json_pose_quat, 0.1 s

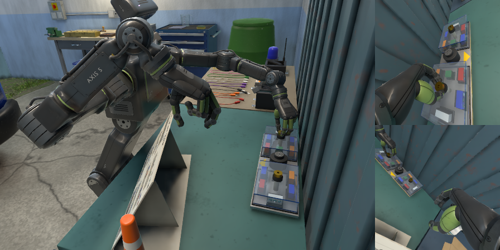R 404 -419 383, 0 0 -100, 97 26 0, 46, tips 15 16 124, 24 77 126, 6 77 125, -10 40 66, -21 39 59. L 619 95 95, 0 0 -100, -56 83 0, 19, tips 16 -31 124, 24 -65 125, 6 -65 125, -10 -41 57, -22 -41 51. Base. Camera 569 -921 660, -30 83 -48, 95 31 -5
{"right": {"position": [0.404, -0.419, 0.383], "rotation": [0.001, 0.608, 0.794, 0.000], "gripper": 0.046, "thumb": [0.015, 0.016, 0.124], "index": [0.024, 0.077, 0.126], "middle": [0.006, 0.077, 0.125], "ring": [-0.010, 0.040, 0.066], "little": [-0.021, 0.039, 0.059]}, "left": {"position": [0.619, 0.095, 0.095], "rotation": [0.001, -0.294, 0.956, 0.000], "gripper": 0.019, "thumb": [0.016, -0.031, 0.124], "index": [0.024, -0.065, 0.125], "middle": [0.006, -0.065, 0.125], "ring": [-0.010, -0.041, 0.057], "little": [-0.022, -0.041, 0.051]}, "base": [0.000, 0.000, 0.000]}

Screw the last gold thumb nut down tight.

{"right": {"little": [-0.021, 0.039, 0.060]}, "left": {"position": [0.620, 0.094, 0.096], "rotation": [0.003, -0.137, 0.991, -0.005], "gripper": 0.004, "thumb": [0.015, -0.043, 0.120], "index": [0.023, -0.056, 0.123], "middle": [0.006, -0.058, 0.122], "ring": [-0.010, -0.043, 0.056], "little": [-0.021, -0.042, 0.051]}}
